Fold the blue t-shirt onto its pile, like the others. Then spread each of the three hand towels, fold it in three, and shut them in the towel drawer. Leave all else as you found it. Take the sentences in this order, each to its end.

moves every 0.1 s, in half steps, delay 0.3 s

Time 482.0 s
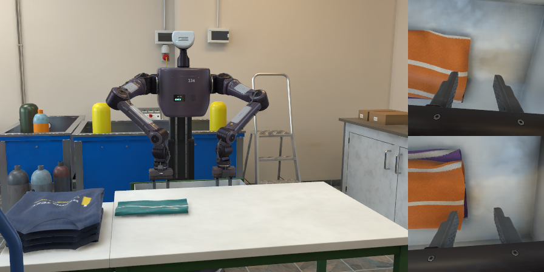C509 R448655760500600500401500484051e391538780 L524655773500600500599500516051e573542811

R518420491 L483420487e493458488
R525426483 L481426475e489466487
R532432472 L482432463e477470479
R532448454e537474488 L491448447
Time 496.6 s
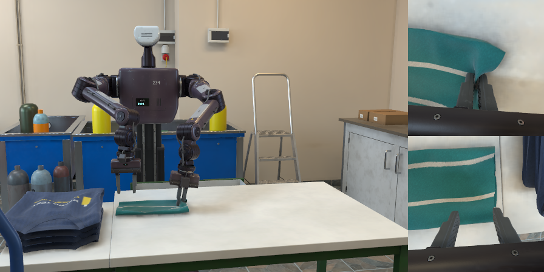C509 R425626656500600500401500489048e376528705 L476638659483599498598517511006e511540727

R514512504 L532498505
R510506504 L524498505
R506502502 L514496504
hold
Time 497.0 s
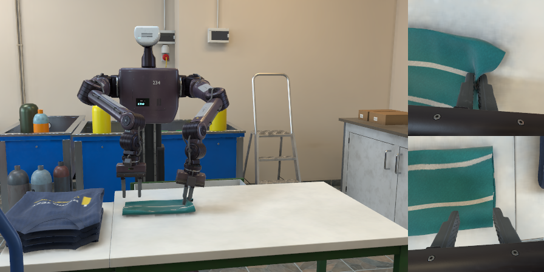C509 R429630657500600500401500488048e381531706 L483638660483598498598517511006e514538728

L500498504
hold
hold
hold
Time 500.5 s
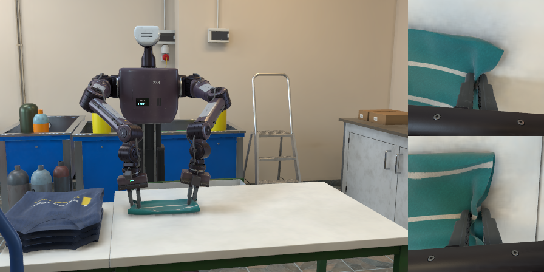C509 R432640655509600501401510489017e382538706 L485638661483598498598517511006e516538728

R504502506500500494500
R502502506500500494497
R502502506500500492500
R502502504
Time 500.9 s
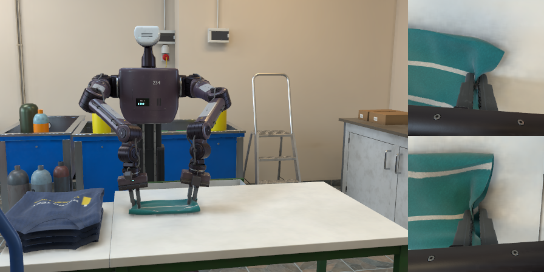C509 R433640655513599501401513489010e380538706 L485638661483598498598517511006e516538728

R502502504502500496500
hold
hold
hold
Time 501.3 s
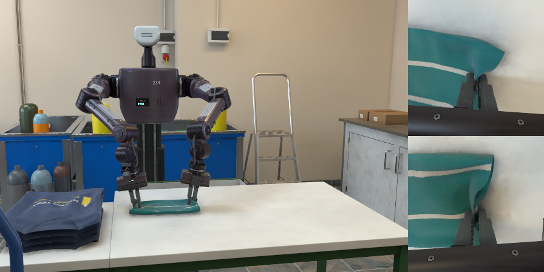C509 R434640656517599502402517489008e378539706 L485638661483598498598517511006e516538728

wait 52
R502496504 L500494502
R502490504 L500490502
R498484504 L502486504
R498478504 L500484506
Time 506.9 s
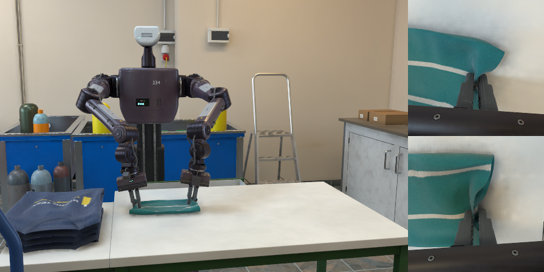C509 R434640656517598502402518489008e378539706 L485637660483598498598517511006e516538728

R498476504 L500482504
R498474504 L500484504
R498476504 L500484504
R498478502 L500484504
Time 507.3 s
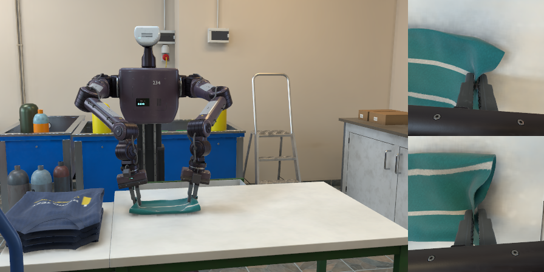C509 R434636656518598502402518489007e376536706 L486634660483598498598517511006e517536729

R498482502 L500486504
R498488504 L500492504
hold
hold
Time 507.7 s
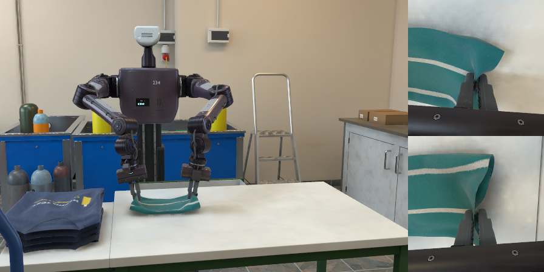C509 R434631656518598502402518489007e374534706 L486631661483598498598517511006e518535729

L498498502
hold
hold
hold
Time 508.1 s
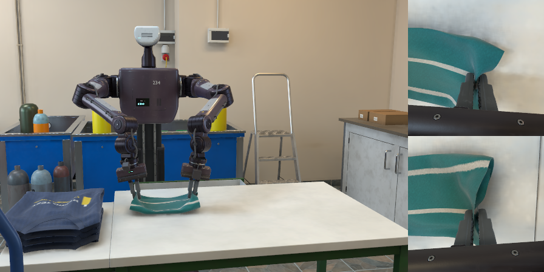C509 R434631656518598502402518489007e374533706 L486631660483598498598517511006e518535729

R498482506 L498482508
R498466510 L498466512
R496452516 L497452518
R493444524 L495444526
R487450538 L489450536e526472513
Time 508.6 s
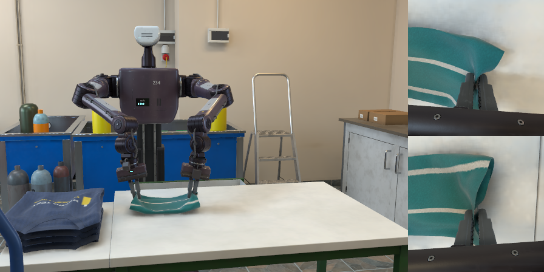C509 R434629656518598502402518489007e372532705 L485629661483598498598517511006e520533730

R483462547e458476503 L483464547
R478476553 L478474557500500500500
R476482555 L476480559
R474490557 L476492561
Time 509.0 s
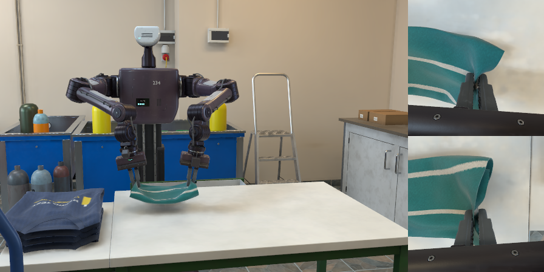C509 R432619662518598502402518489007e363526706 L484619667483599498598517511006e527527734

R474490555 L472492559
R472494555 L472494561
R472496555 L472494561
R472496557 L472496559
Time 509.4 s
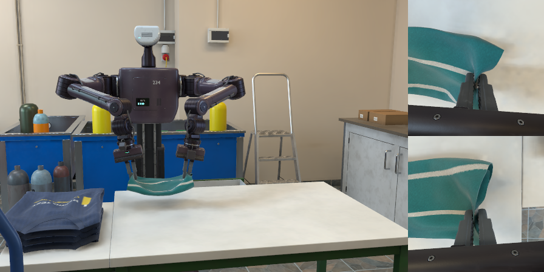C509 R427615674518598502402518489007e352524709 L479615680483598498598517511006e534526739

R474498553 L474496557
R481498539 L481498543
R487498526 L487500528
R494500514 L494500514
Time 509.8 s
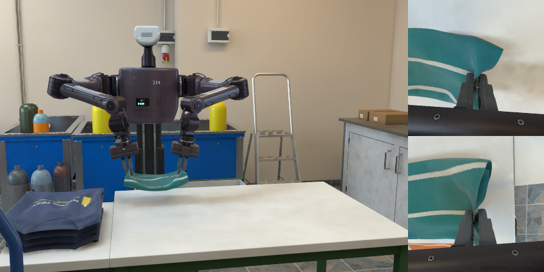C509 R421614686518598502402518489007e342524713 L473614692483599498598517511006e538527742

hold
hold
hold
R500498502
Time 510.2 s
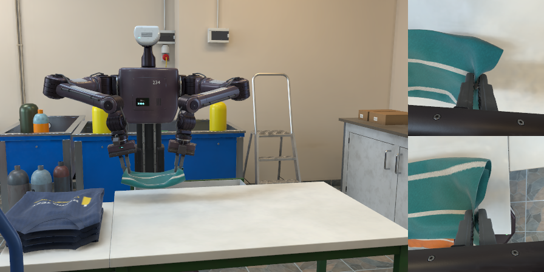C509 R419614690518598502402518489007e340525714 L470614697483598498598517511006e539528743

hold
hold
R502498500
hold
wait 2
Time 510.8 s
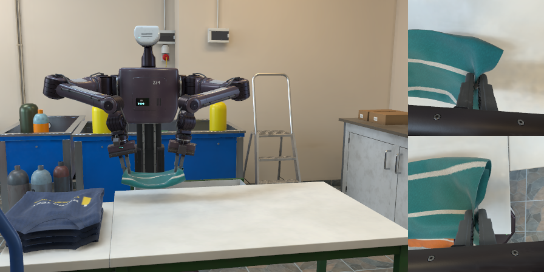C509 R419614690518598502402518489007e340525714 L470614697483598498598517511006e539528743

L500498502
hold
B498502500
B492506500
B483513500
B474520501
R504494510498500502500 B466527501
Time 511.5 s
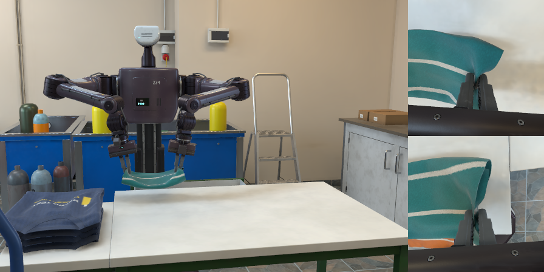C509 R419614691518598502402518489007e341525715 L471614698483599498598517511006e540528744

B460532501
B455536501
B451538501
B449540501
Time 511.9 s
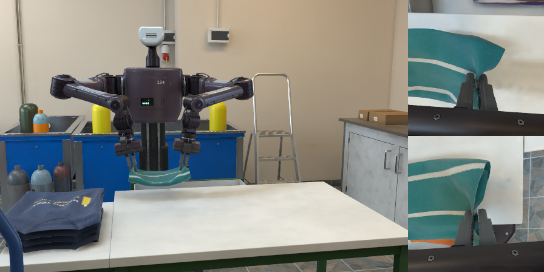C509 R427614705517598502402518489007e350524731 L479614712483599498598517511006e549528760

B449540501
B450539501
B453537501
R500500500 B457534501
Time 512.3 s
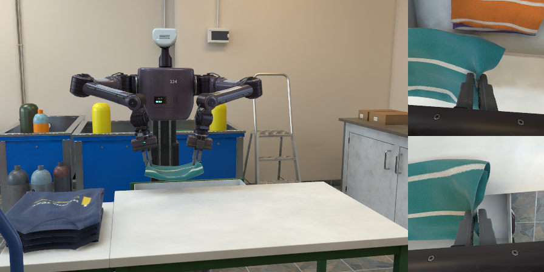C509 R441614729517598502402517488007e365525755 L493614736483598498598517512006e563528785

B462530501
B469525501
B477518501
B486511501
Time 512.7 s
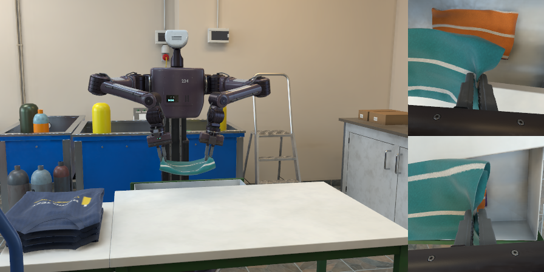C509 R455614751517599502402517488007e377525776 L506614759483598498598518512006e575528806

hold
L496500498
hold
hold
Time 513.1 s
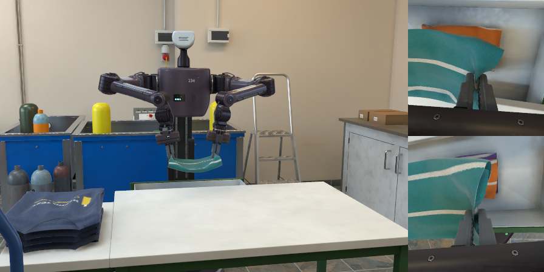C509 R461614761517599502402517488007e382525783 L512614769483598498598518512006e579528814

hold
hold
hold
hold
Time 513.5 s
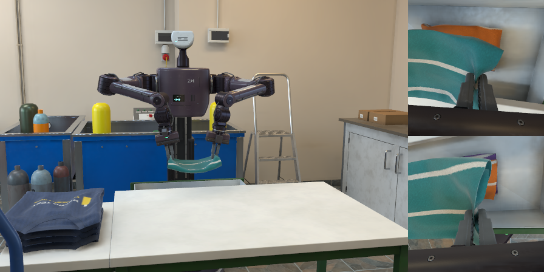C509 R460614760517598502402517488007e382525783 L511614767483598498598517512006e579528814

hold
R500514504 L500514502
R500530506 L502530504
R502548506 L502548506
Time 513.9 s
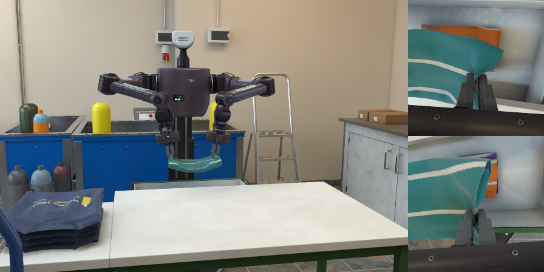C509 R460614760517599502402517488007e382525783 L512614768483598498598517512006e579528814

R502560506 L502560506
R500564506 L502564504
R500564506 L502564502
R500564506 L500564504e486526491
